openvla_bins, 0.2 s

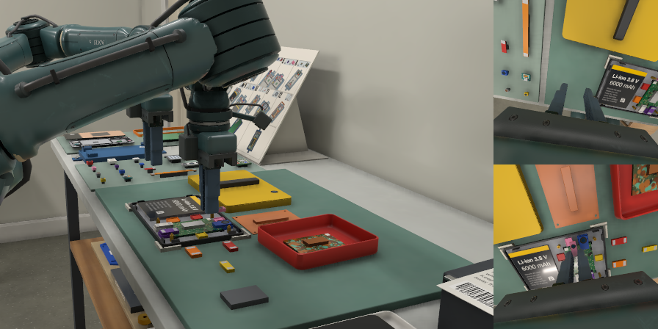R -59 63 911, -1 97 24, 42 22 -88, 9. L -175 -15 1075, -2 97 25, 42 23 -88, 32. Base. Camera 341, 2 -97 -25

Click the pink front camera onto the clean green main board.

126 130 134 128 128 128 0 128 128 128 128 128 128 74 128 128 128
